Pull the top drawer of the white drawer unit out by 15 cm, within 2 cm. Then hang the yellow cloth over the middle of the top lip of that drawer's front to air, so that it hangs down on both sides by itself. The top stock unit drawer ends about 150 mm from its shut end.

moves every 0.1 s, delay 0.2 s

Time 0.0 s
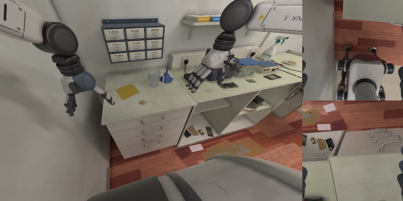C543 R563564345500600500403500475126t500425645i523574647m500574647r477574647e623509293 L442574322500600500597500526126t500576645i523426647m500426647r477426647e423472258

hold
Li500498499r500498499
Li500490495r500490495
Li500486493r500486493
Li500481489r500481489
Li500485491r500485491
Li500488492r500488492
Li500491493r500491493
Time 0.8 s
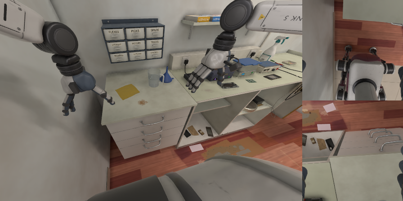C543 R563564345500600500403500475126t500425645i523574647m500574647r477574647e623509293 L442574322500600500597500526126t500576645i523407636m500426647r477407636e423472258

Lr500494495
Rt500501500i500499500m500499500r500499500 Lt500499500m500501500
R496505500502497499500t500509500i500491500m500491500r500491500 L503501504501500500500t500491500m500509500
R489513501505493497500t500512500i500488500m500488500r500488500 L507503510502500501500t500488500m500512500
R484520502508489495500t500511499i500489499m500489499r500489499 L511505516502500501500t500489500m500511500
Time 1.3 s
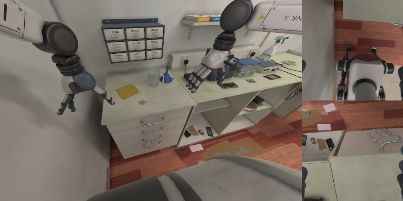C543 R563564345500600500403500474126t500426645i523573647m500573647r477573647e623509293 L442574322500600500597500526126t500575645i523398630m500427647r477398629e423472258

R481523503510487494500t500508499i500490499m500490499r500490499 L514507520503500501500t500491499m500511499
R480524502511487494500t500507500i500489500m500489500r500489500 L517508524504505502500t500493500m500511500
R480524501511486495500t500506500i500488500m500488500r500488500 L520507527505511502500t500494500m500511500
R481524500510486495500t500507500i500488500m500488500r500488500 L522508529505517503500t500494500m500512500
R481524500510486495500t500507499i500488500m500488500r500488500 L522509531505521504500t500493499m500510500e511517522
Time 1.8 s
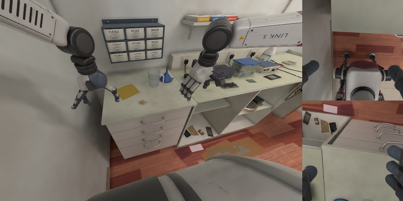C543 R553577346509598520413517453093t500441645i523552647m500552647r477552647e617507298 L451577334497600507598502518093t500559646i523398629m500448647r477398629e431477267

R481524499511486494500t500508499i500488500m500488500r500488500 L522510534505524505500t500492499m500505500
R481525498511486494500t500509500i500489500m500489500r500489500 L523510535505527505500t500491500m500503500
R482525497510487494500t500510500i500495500m500495500r500495500 L523510535504530507500t500491500
R483525497510487495500t500511500i500496500m500496500r500496500 L521510536504532508500t500500501m500506500
R483525496510486495500t500511500e479508518 L519510537505534509500t500493500i500504503m500518498r500503503
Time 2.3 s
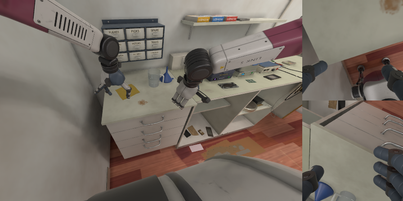C543 R543589346512591539429535439068t500451645i523536647m500536647r477536647e609505305 L462582351494599515597510478075t500550645i523398629m500457647r477398629e437485277

R482525494511486494500t500502500i500499500m500499500r500499500 L516510536505535510500t500497500i500499500m500499500r500500499
R483525493511486494500t500506499i500495499m500495499r500495499 L514510535504536512500m500494500r500500499
R484524492510486494500t500504500i500499500m500499500r500499500 L510509534503537514500t500499500
R484525491510486495500t500505500 L506508532502538515500e507529515
R484525491510486495500t500505500i500498500m500498500r500498500 L501508530502538516500m500499500r500500501
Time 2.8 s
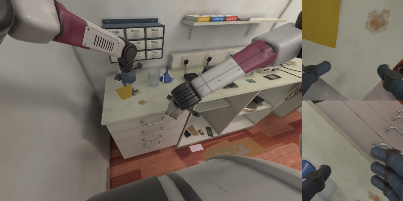C543 R533603343509579560453556432052t500462645i523532646m500532646r477532646e592510317 L471588372488595528555530422068t500545645i523398629m500459646r477399629e446502289

R484525490510486494500t500511498i500494499m500494499r500494499 L495509528502537516500
R485525488511486494500t500501500i500501500m500501500r500501500e471536518 L493508525501536517500r500500501
R485525487511486494500e476543516 L491506523500535518500
R486525487510486494500e479547512 L492506521500534518500
R486525486511487495500e476544509 L492506519500532518500r500499499
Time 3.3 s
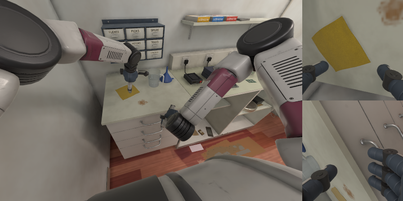C543 R525617338499566575477573436046t500467644i523531646m500531646r477531646e576526327 L469592386483590539483537409069t500545645i523398629m500458646r477398630e448515294

R486525485511487495500e470540506 L493506516499530519500r500498498
R486525484510486494500e465535503 L494504513499528518500
R487526483510486494500e463534500 L495505509498526517500
R487524485510487494500 L495503508498523516500
R489521486509488495500 L497503506499520514500
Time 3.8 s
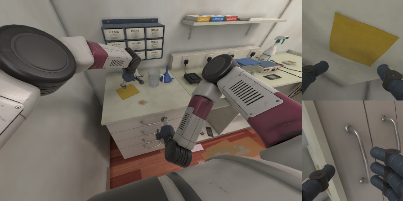C543 R517630330485551585501586449049t500466645i523533646m500533646r477533646e559547329 L466595394478585548428519433069t500545645i523398629m500458646r477399631e448522296

R493515490506492496500 L498503505499517512500
L498502504499514510500
R499501500500499500500 L498501502499509507500
L499500501
R500500500500500500500 L500500501500501501500
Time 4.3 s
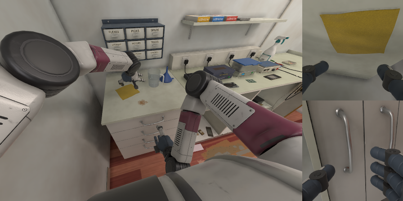C543 R513636326477544587511590458049t500466645i523533646m500533646r477533646e551556328 L464596397475581553410501457069t500545645i523398629m500458646r477399631e449523296

hold
Rt500501500i500499500m500499500r500499500 L500500500
R498502506t500505500i500495500m500495500r500495500
R496506514
R493510524t500505500i500495500m500495500r500495500
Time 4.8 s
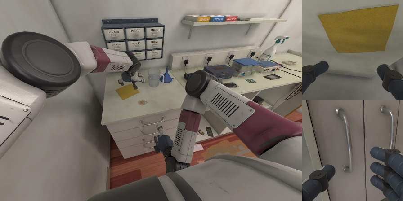C543 R513636327477544587511590458047t500467645i523532646m500532646r477532646e551556328 L464596397475581553409500458069t500545645i523398629m500458646r477399631e449523297

R491513531t500503500i500499500m500499500r500499500e500494501
R491513531500500500500t500509498i500496499m500496499r500496499
R492511527t500505500i500495500m500495500r500495500
R493509522t500504500
R495508518t500503501i500496501m500496501r500496501
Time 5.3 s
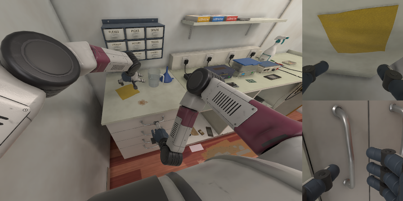C543 R509642341477544587511590458033t500475644i523525646m500525646r477525646e551554328 L464596397475581553409500458069t500545645i523398629m500458646r477399631e449523296

R496508515t500504500i500496500m500496500r500496500
R496507514t500503500i500499500m500499500r500499500
R497505510t500511496i500494498m500494498r500494498
Rt500500501i500499500m500499500r500499500
R500500501t500504499i500497500m500497500r500497500
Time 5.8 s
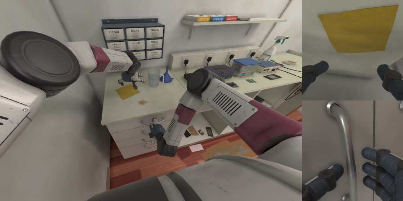C543 R506646349477544587511590458025t500479645i523521646m500521646r477521646e551554328 L464596397475581553409500458069t500545645i523398629m500458646r477399631e449523296

Rt500497502i500502501m500502501r500502501
Rt500504499i500498500m500498500r500498500
Rt500502501i500497500m500497500r500497500
Rt500504500i500496500m500496500r500496500
Rt500503501i500496500m500496500r500496500
Rt500504500i500496500m500496500r500496500
Rt500504500i500496500m500496500r500496500
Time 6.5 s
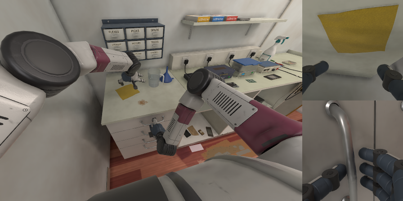C543 R506646350477544587511590458014t500484644i523516646m500516646r477516646e552554328 L464596397475581553409500458069t500545645i523398629m500458646r477399631e449523297

Rt500504500i500496500m500496500r500496500
Rt500504500i500496500m500496500r500496500
Rt500504500i500496500m500496500r500496500
Rt500504500i500496500m500496500r500496500
Rt500504500i500495500m500495500r500495500
